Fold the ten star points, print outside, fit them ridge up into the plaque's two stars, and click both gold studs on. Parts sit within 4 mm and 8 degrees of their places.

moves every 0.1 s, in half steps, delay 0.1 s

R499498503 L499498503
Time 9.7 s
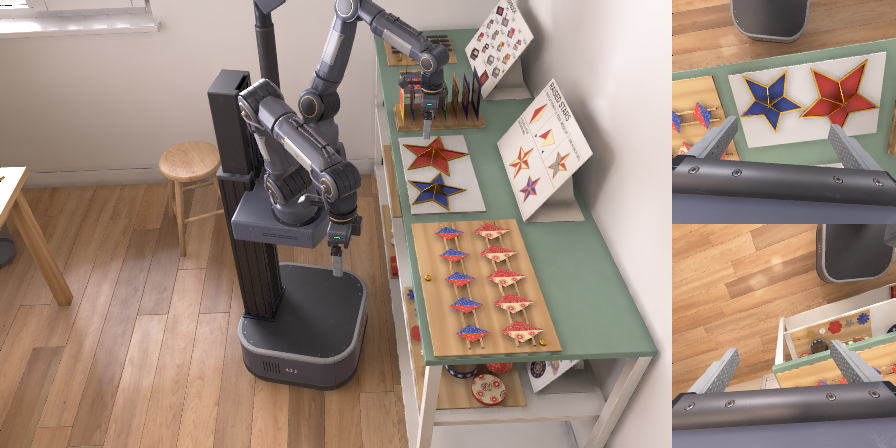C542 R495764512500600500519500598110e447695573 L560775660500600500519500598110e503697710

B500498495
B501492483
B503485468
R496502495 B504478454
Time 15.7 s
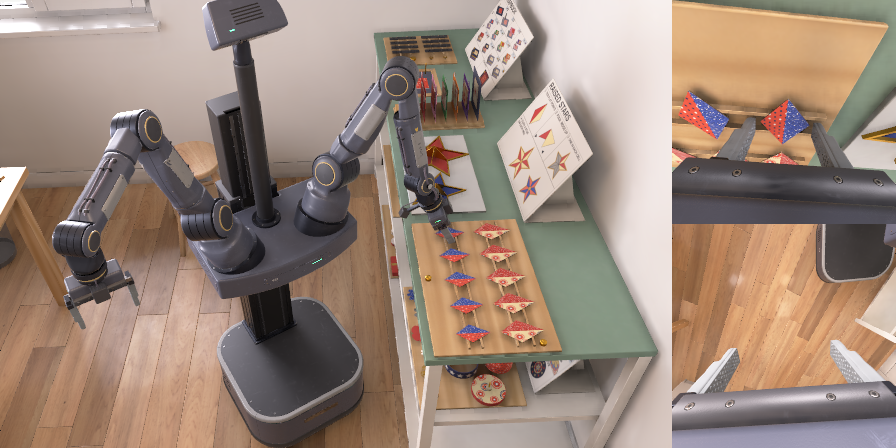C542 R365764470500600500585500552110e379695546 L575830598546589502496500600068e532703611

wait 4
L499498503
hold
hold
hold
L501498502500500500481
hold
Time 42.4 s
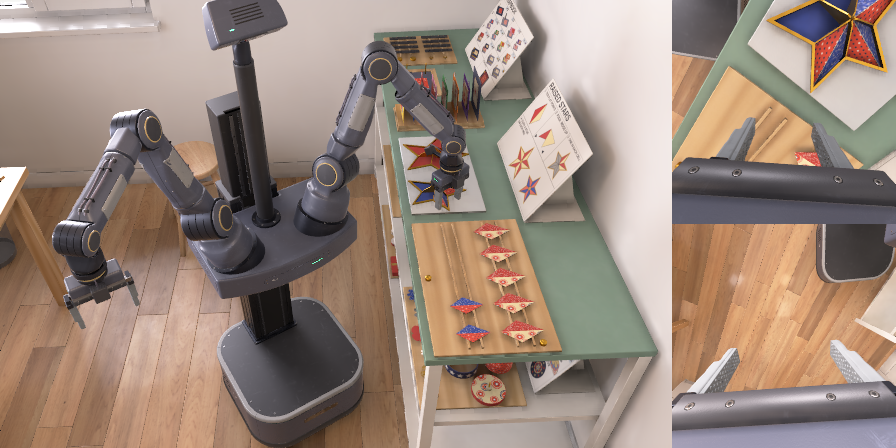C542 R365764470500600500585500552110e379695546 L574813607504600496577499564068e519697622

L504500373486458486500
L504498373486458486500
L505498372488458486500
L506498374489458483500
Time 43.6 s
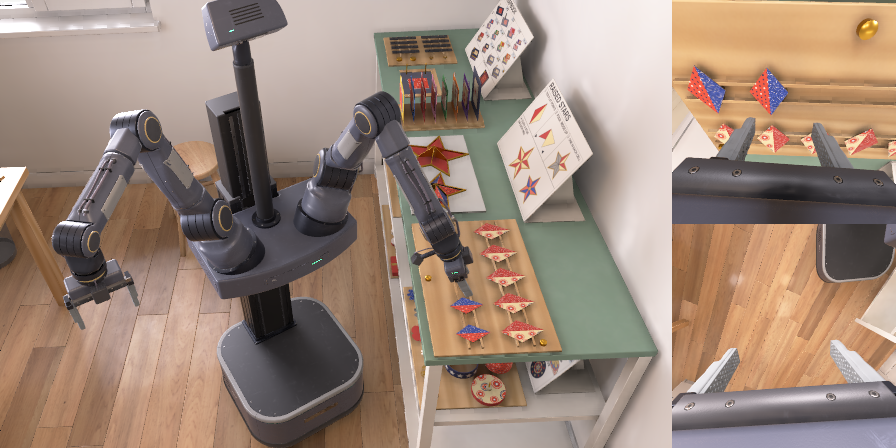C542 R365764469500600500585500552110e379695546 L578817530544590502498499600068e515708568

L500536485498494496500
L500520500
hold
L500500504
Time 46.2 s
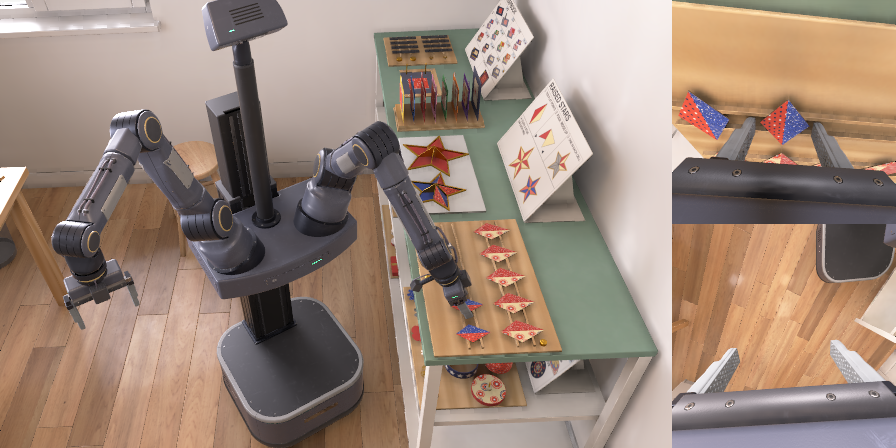C542 R365764470500600500585500552110e379695546 L578830527545589502496500600067e515716557

hold
hold
L501500502
L501504502499500498492
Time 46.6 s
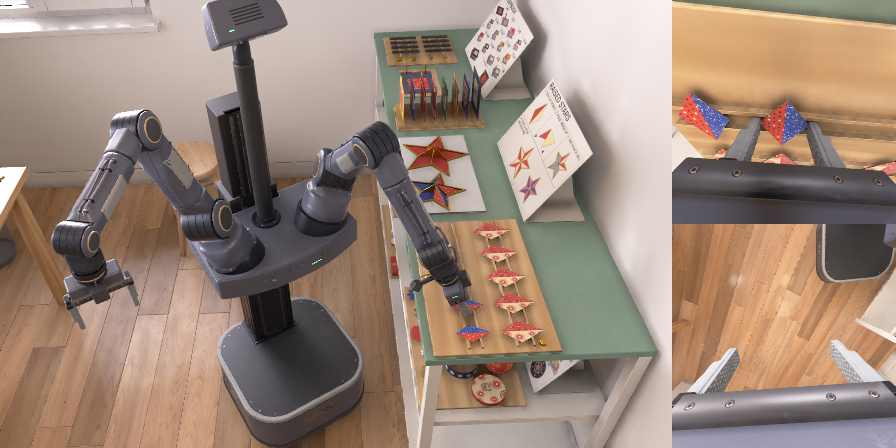C542 R365764470500600500585500552110e379695546 L578830527545589502496500600056e515716557

hold
L501504502500500500500
hold
hold
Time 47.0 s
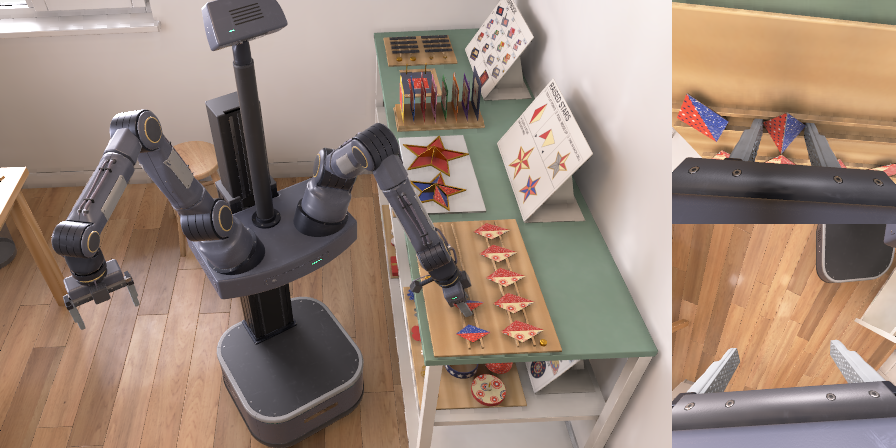C542 R365764469500600500585500552110e379695546 L578831527545589502496500600049e515716556

L499498503
L499486503500500500490
L501462502500500500490
L498440516499494503490
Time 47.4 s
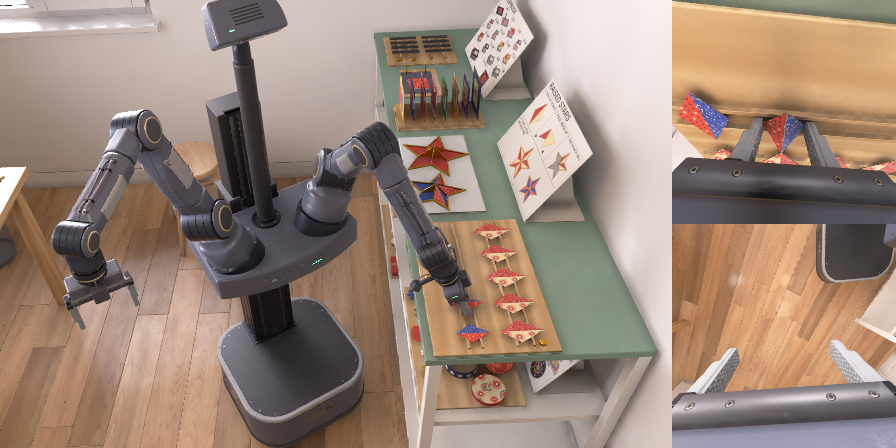C542 R365764469500600500585500552110e379695546 L578826527545589502495500600049e514714559

L495424541500480504500
L491430573499462509500
L485454604497446514490
L482478624494436518490
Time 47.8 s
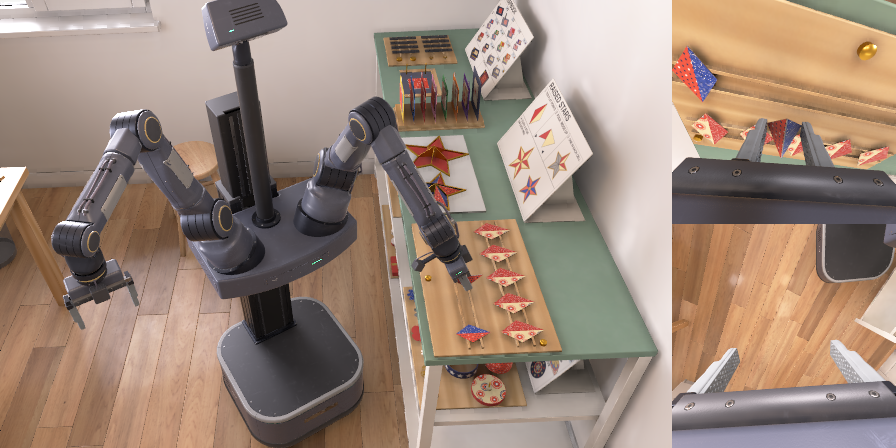C542 R365764470500600500585500552110e379695546 L576814542537592511470501595030e513704573

L482492633492428516490
L481498636492426516490
L479500637489426515490
L478500635486426512500
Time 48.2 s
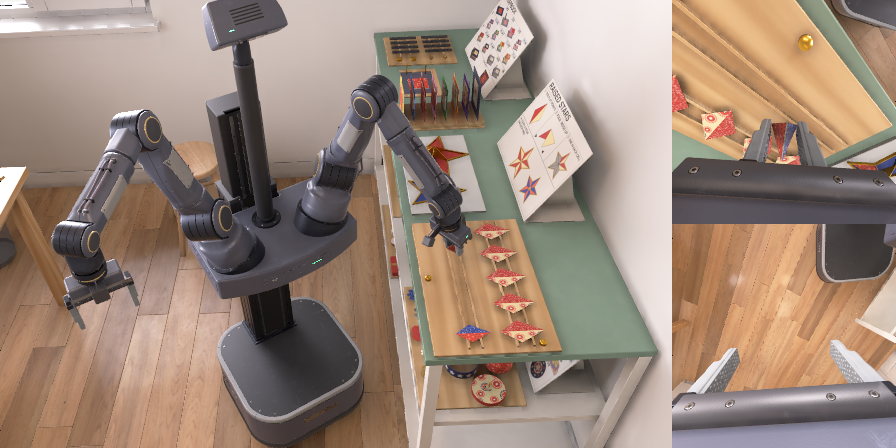C542 R365764470500600500585500552110e379695546 L571813570517597519424500565021e516699588

L478500630485426511493
L481500627484428509500
L483500626483430505500
L483500626482428503504
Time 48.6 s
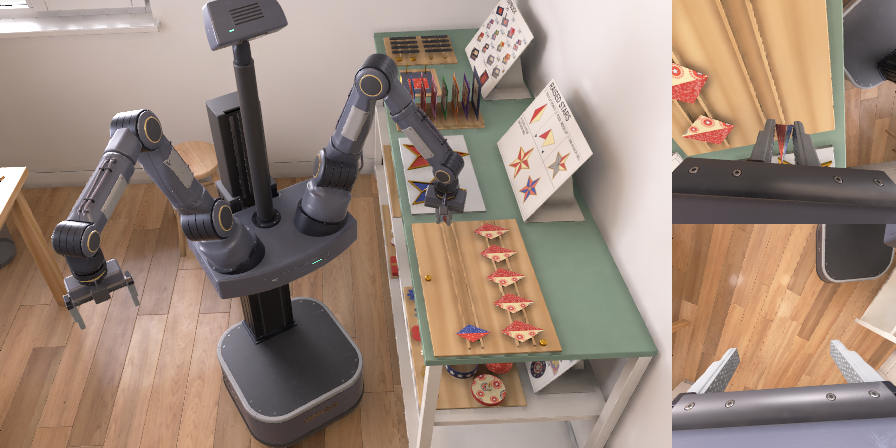C542 R365764470500600500585500552110e379695546 L567813598502599511401500516021e516695608

L485500630483426501500
L486500627483428496504e470510631
L487500626482430494500e456516629
L489500626484430492500e449516597
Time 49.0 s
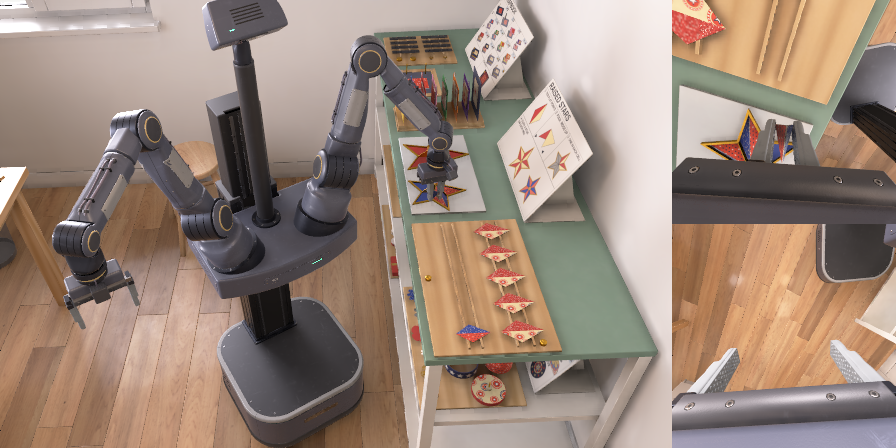C542 R365764470500600500585500552110e379695546 L563813630502600495411500455020e509697636

L490504621485430491500e454514567
L493512613489434489500e464514549
L495522597492446490500e481518543
L496530569495462493500e496518536
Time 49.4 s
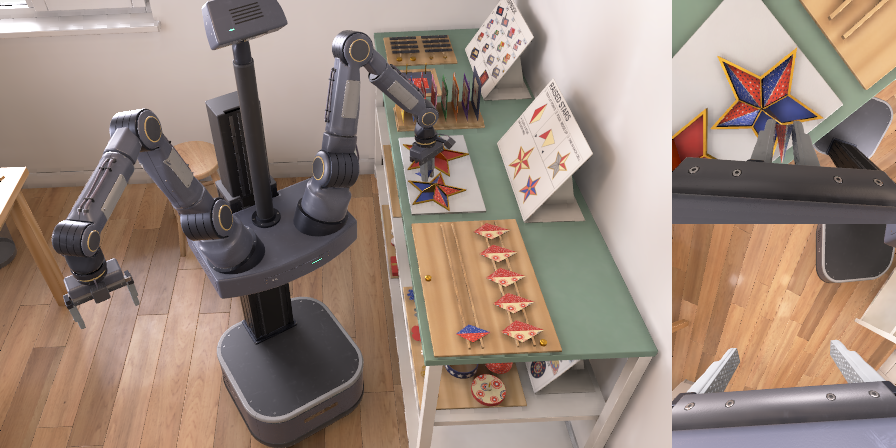C542 R365764470500600500585500552110e379695546 L561816651512599489437499422020e501701649

L499536535498482496500
L501530513501494497500
L501514502
hold
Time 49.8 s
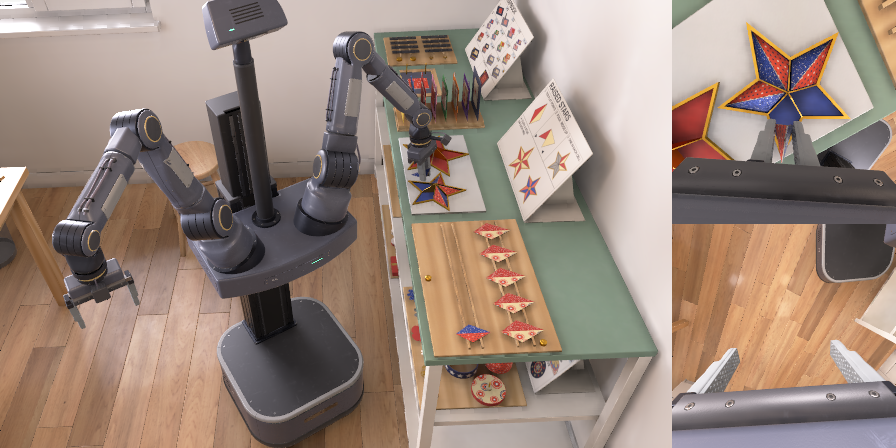C542 R365764470500600500585500552110e379695546 L561822656515598490445500417020e503704654

hold
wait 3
L502498499
hold
hold
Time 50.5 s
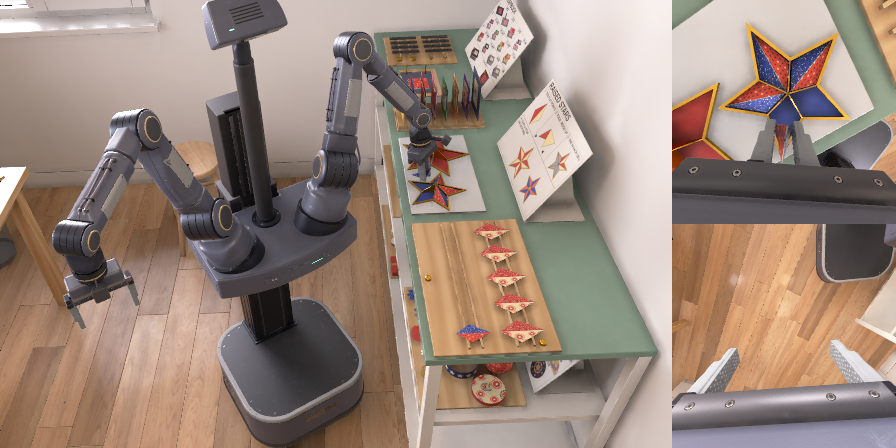C542 R365764470500600500585500552110e379695546 L561822655515598490444500417020e503704654

hold
L499516498499502498500
L500530496497504499500
L501534497497504497500
L502530499
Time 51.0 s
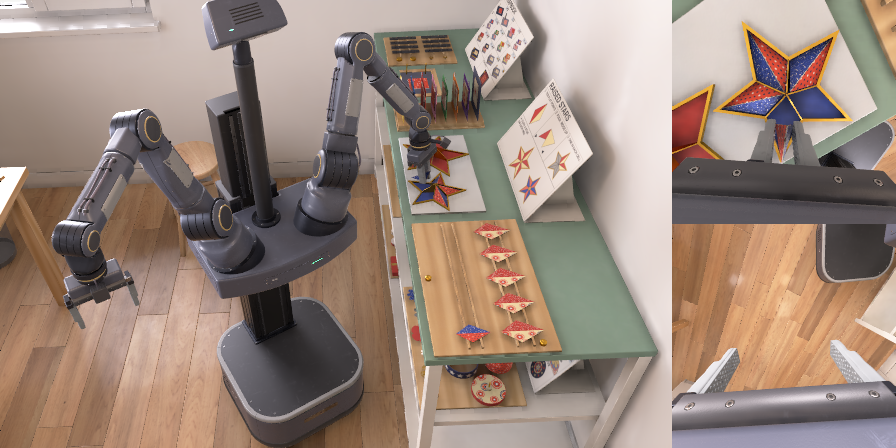C542 R365764470500600500585500552110e379695546 L561827655516598488443499418020e505707658

L499518498499502498500
L499504498
hold
L500500500
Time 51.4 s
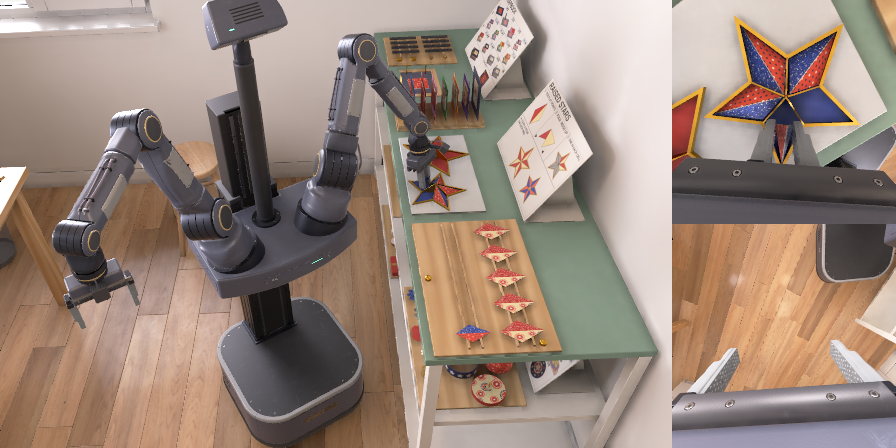C542 R365764470500600500585500552110e379695546 L561829655517598488442500419020e506708660

L500500500500500500519
hold
hold
hold
hold
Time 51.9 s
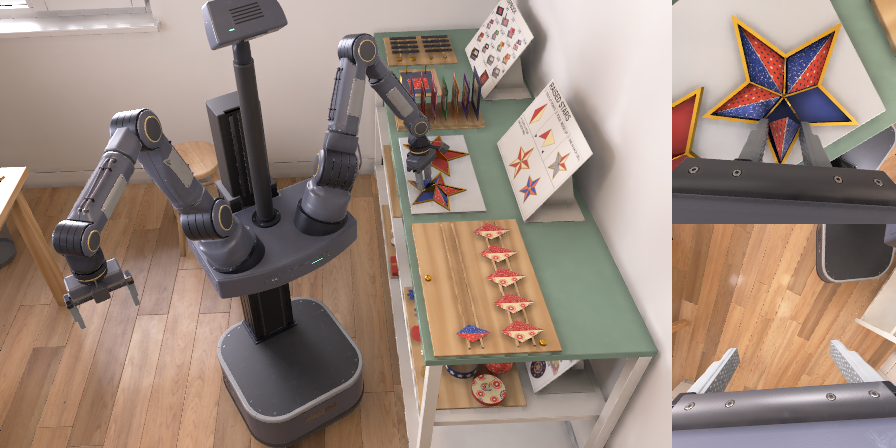C542 R365764470500600500585500552110e379695546 L561829655517598488442500419039e506708660

hold
hold
hold
hold
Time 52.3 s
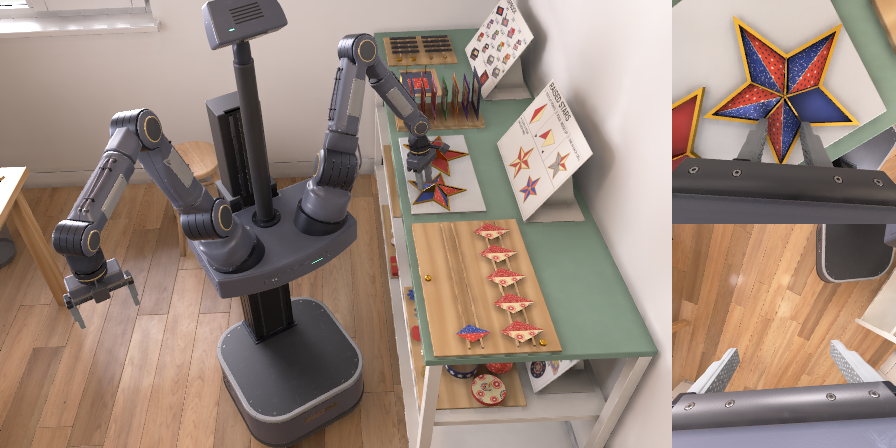C542 R365764470500600500585500552110e379695546 L561829655517598488442500419039e506708660

hold
L500496500500500500529
L500474500
L500450494500502500500
L501434467503516503500
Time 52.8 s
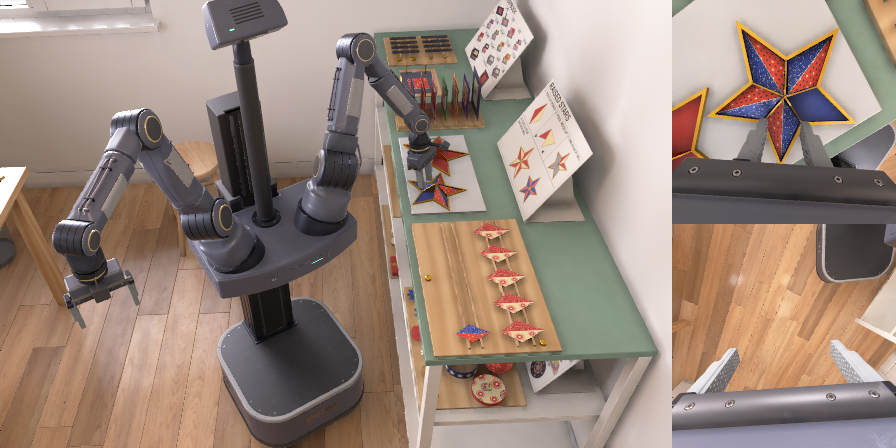C542 R365764470500600500585500552110e379695546 L561822653516598488440500420042e503705656

L504434431505532507500e488462436
L505452398508546510500e508470436
L507474380511556511500e530480442
L507490371515562509500e546484433
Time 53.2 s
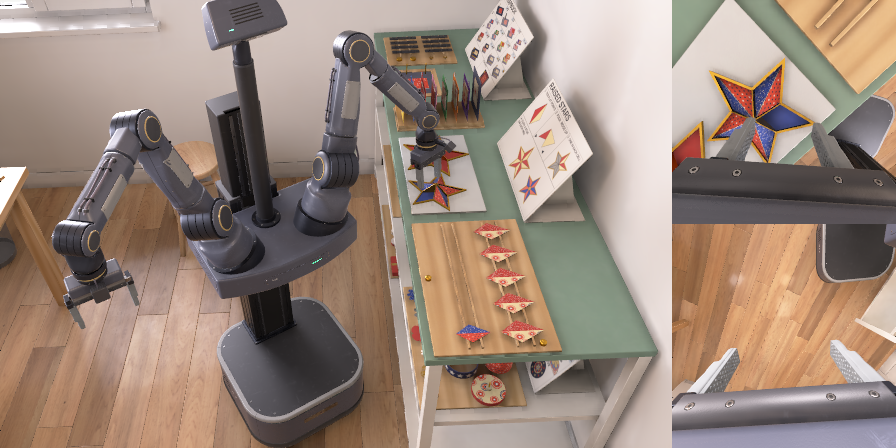C542 R365764470500600500585500552110e379695546 L563813634507599491419500441068e505698642

L508496367515564509500e556484410
L509498366516566506500e551486377
L512498367517564504500e538490363
L512498372516562502500e525500373
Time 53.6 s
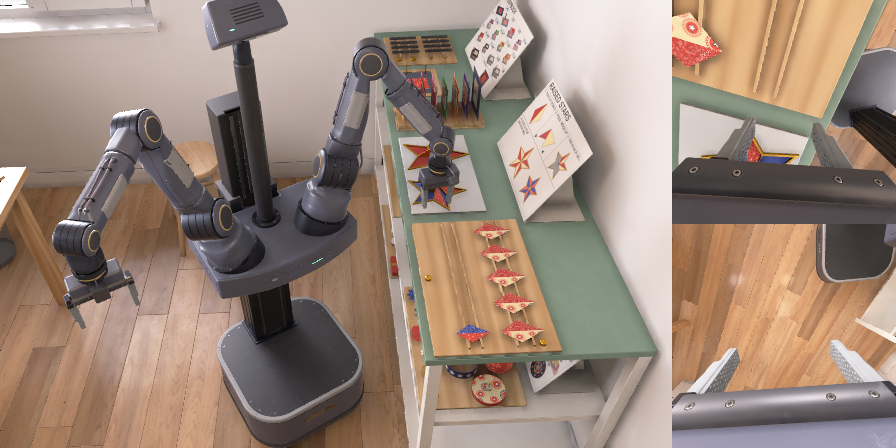C542 R365764470500600500585500552110e379695546 L565813602500600504400500492068e515695617

L513500369515564500500
L515498368514564498500
L515498370516562496500
L516498372514562492500
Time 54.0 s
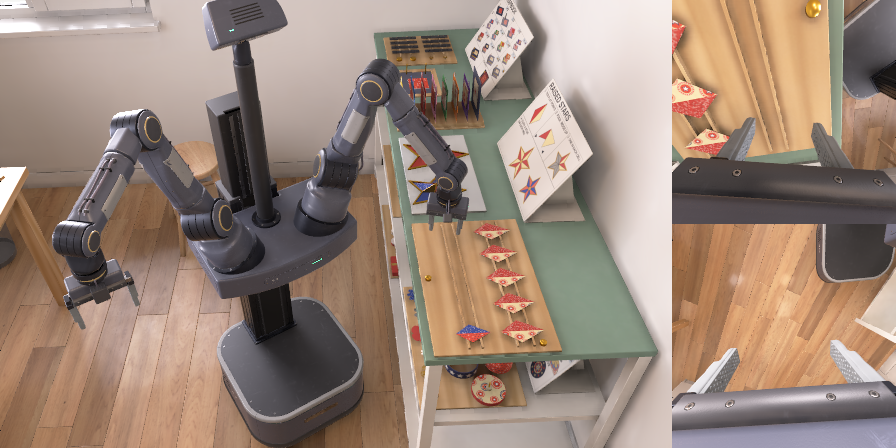C542 R365764470500600500585500552110e379695546 L569813576505599515406499535068e518698592

L518498371513562490500
L518498367513564490500
L518498367511564489500
L521498368509562485500
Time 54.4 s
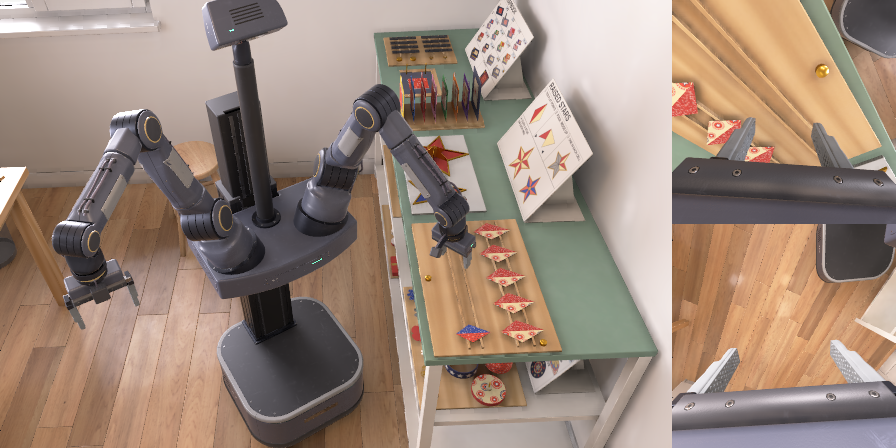C542 R365764469500600500585500552110e379695546 L573813547520596519433499574068e516704573

L520498366508562484500
L519500369506562484500
L519506378503558486500
L517520389501552487500
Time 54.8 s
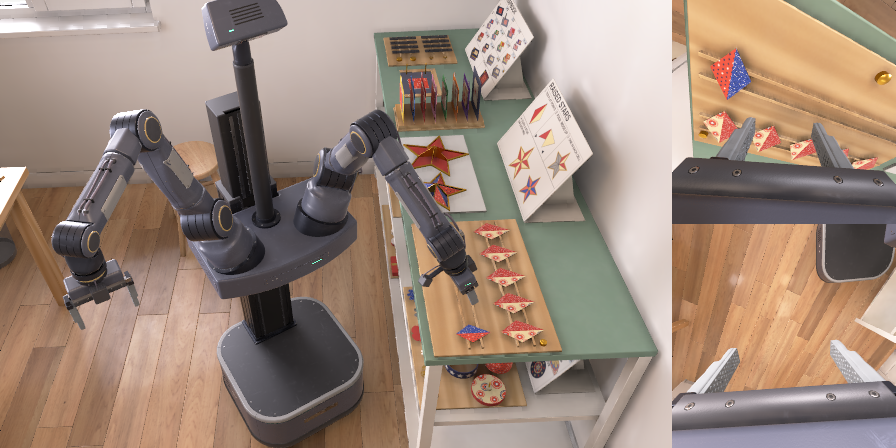C542 R365764469500600500585500552110e379695546 L577814514540591509479499598068e514713559

L513532412499540487500
L510538446499526492500
L505536481
L504520500499502498500
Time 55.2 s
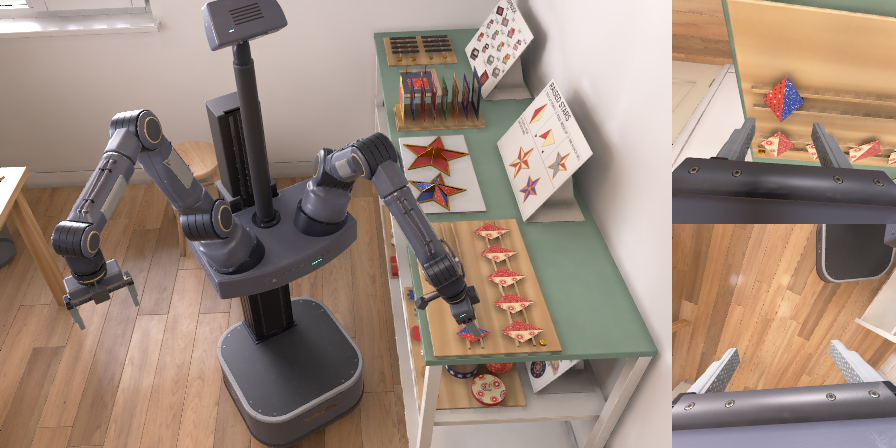C542 R365765469500600500585500552110e379695546 L578821504545589503495500600068e514721551

L503506503
hold
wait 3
L500498504
hold
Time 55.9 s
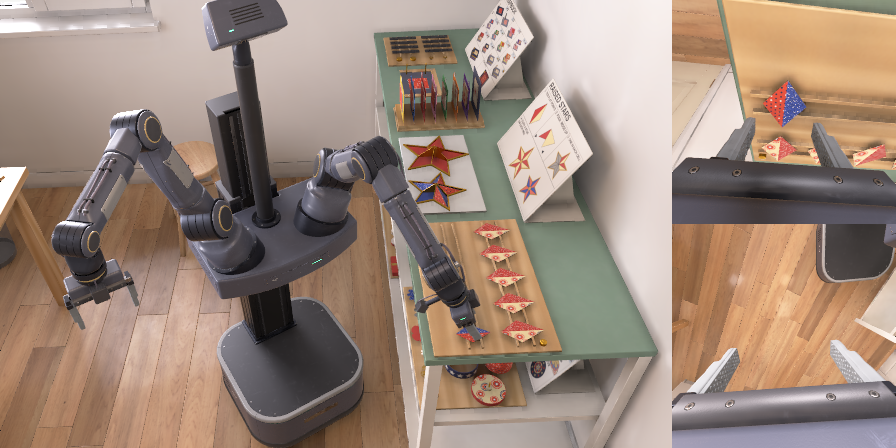C542 R365764469500600500585500552110e379695546 L579822504545589503495500600068e514721551

hold
hold
L501514502
L501530502
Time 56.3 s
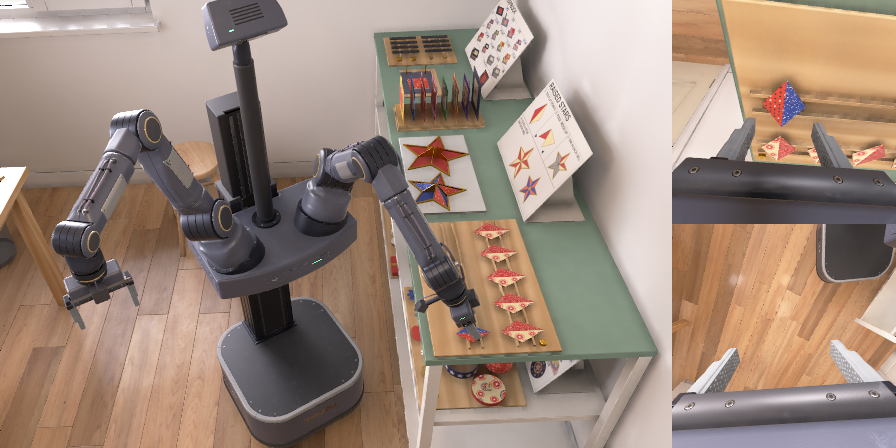C542 R365764470500600500585500552110e379695546 L579825504545589503495500600068e514722550

L500536500498502501500
L500530500
L499518503
hold
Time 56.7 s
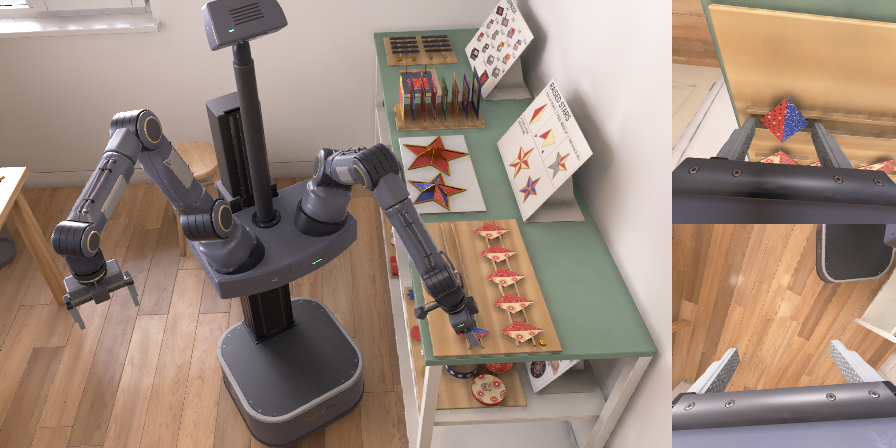C542 R365764469500600500585500552110e379695546 L579830504545589502496500600068e515725548

hold
L501498502500500500481
hold
hold
hold
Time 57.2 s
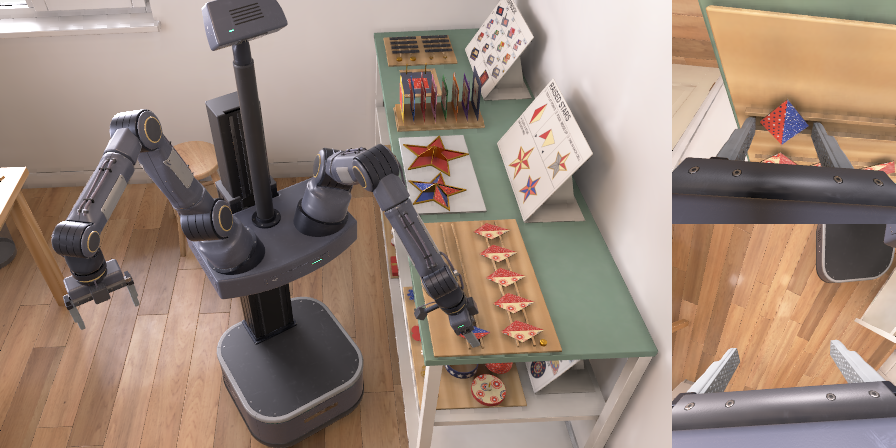C542 R365764469500600500585500552110e379695546 L579830504545589502496500600057e515725548

hold
hold
L501500502500500500492
L501502502
L501504502
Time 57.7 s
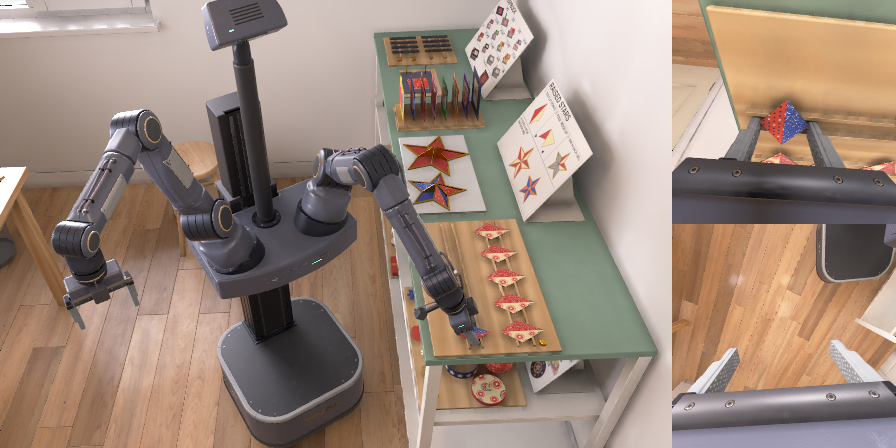C542 R365764470500600500585500552110e379695546 L579830504545589502496500600056e515726548

hold
hold
hold
hold
